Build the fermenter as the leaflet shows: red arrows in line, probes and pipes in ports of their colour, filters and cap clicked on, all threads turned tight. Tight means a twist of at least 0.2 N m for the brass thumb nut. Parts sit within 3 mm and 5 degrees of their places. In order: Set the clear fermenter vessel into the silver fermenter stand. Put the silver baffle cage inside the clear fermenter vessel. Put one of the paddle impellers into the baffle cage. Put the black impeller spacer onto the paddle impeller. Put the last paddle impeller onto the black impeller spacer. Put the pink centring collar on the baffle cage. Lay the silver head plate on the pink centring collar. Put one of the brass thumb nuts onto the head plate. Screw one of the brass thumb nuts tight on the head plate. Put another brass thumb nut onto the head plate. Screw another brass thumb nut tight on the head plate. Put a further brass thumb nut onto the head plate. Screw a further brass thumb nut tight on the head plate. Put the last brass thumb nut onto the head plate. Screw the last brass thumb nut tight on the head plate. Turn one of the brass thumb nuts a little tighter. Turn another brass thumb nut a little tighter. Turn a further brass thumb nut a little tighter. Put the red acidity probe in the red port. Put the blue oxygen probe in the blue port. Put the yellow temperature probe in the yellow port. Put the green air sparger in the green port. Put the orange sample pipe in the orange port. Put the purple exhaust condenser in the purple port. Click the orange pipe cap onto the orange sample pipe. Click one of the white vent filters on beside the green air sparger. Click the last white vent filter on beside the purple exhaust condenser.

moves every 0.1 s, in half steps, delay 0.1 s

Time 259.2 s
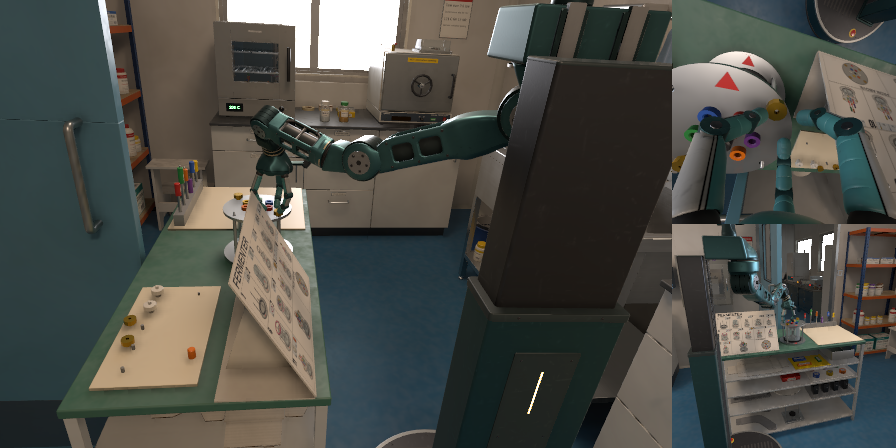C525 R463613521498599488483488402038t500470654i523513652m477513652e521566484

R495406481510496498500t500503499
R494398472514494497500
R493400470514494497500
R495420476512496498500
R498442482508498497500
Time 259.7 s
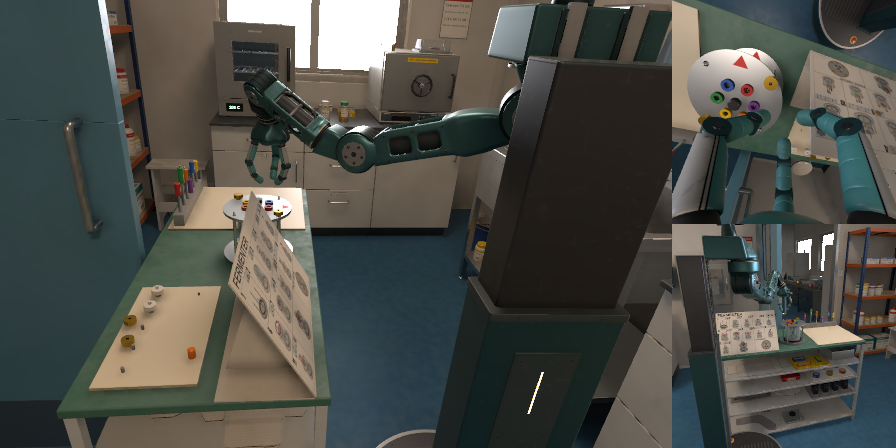C525 R462588515499600498487498401036t500473653i523513652m477513652e516559479

R499470492
hold
hold
hold
hold
B497500497
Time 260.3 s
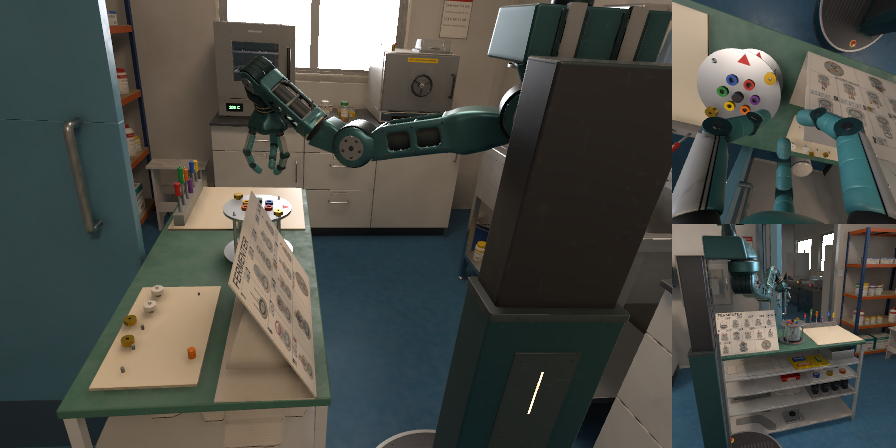C525 R462584514500600500487500401036t500473653i523513652m477513652e515557478

B492500491
B486500483
B479500476
R503498497 B473501469
B467501462
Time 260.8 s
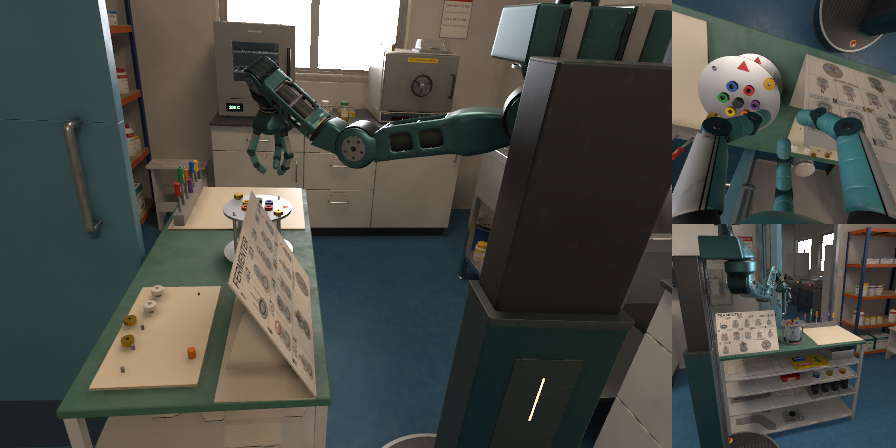C525 R466584515500600499482499402036t500473653i523513652m477513652e518557475

B462502456
R500500500 B457502451
B452502445
B447503440
R501498497 B442504434
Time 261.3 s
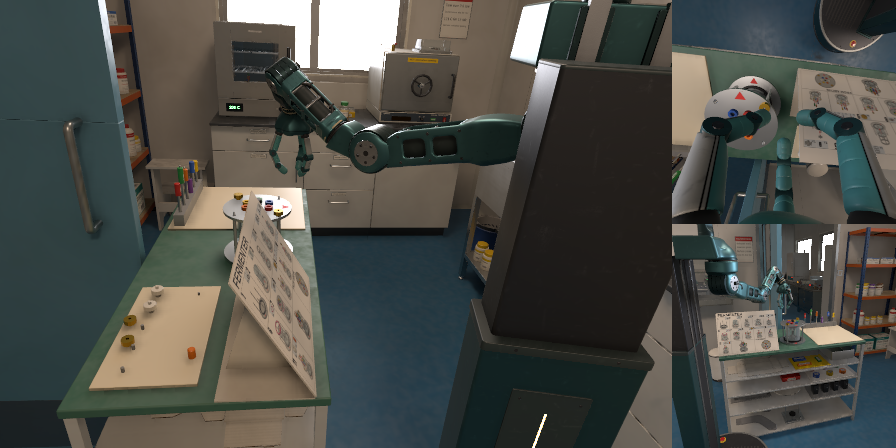C525 R480584515500600499468499405036t500473653i523513652m477513652e525557468

B438504429
B434504427
B431505422
B428506418
R500500500 B426506416
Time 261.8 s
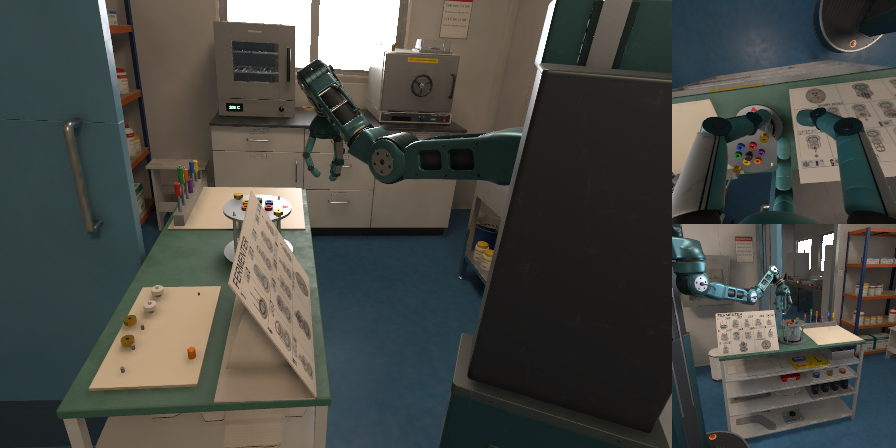C525 R505584508500600500442500418036t500473653i523513652m477513652e535557449

B424506415
B423506413
B422507411
B421507410
B421507411
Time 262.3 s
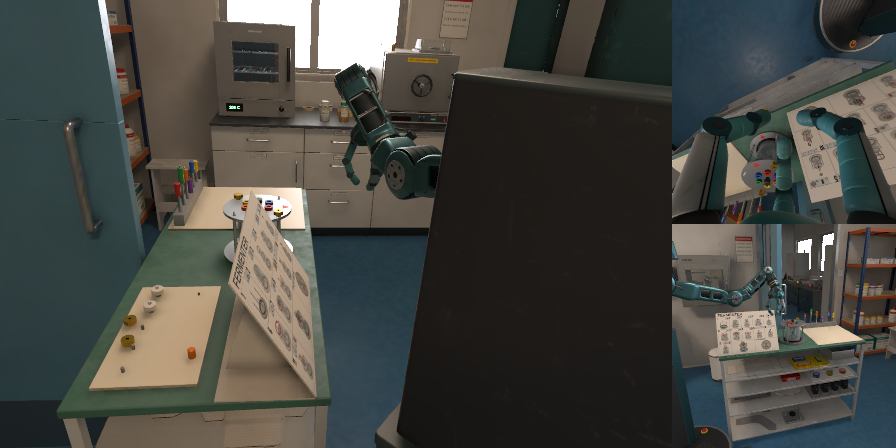C525 R529584492500600500420500440036t500473653i523513652m477513652e539557427

B422507413
B423507413
B424507415
B426506418
B428506421
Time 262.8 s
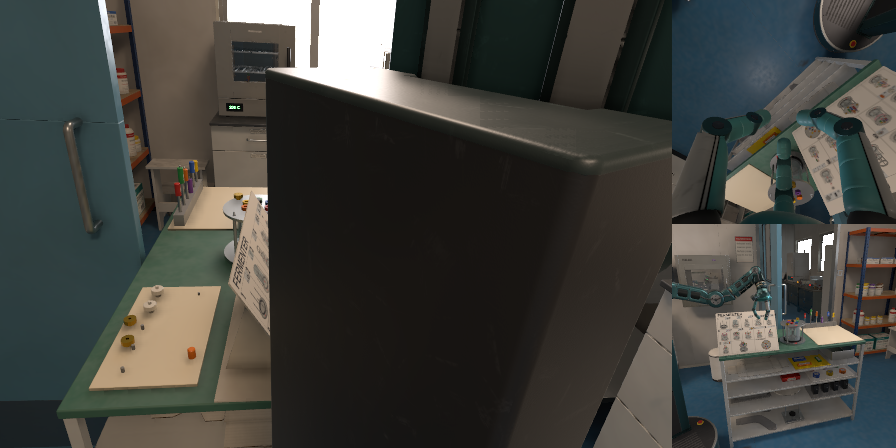C525 R545584472500600500406500465036t500473653i523513652m477513652e537557409

B432506423
B435505426
B439505432
R500502502 B443504437
B447504442
